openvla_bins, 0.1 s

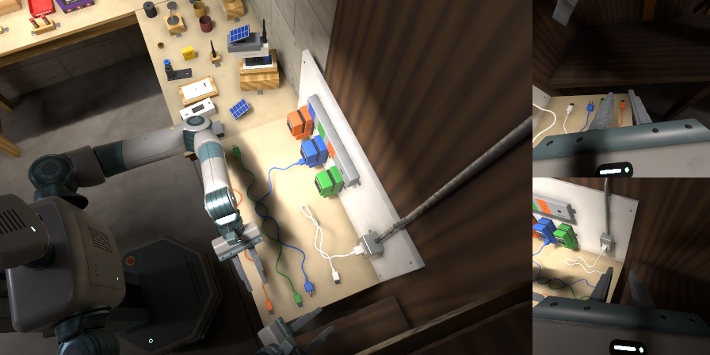R 134 347 892, 66 -17 73, 55 78 -31, 39. L -28 295 1040, 35 88 32, -90 41 -17, 35. Base. Camera 1278, -3 -36 -93

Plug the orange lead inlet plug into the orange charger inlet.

128 128 128 128 128 128 77 131 135 145 130 130 130 69 128 128 128
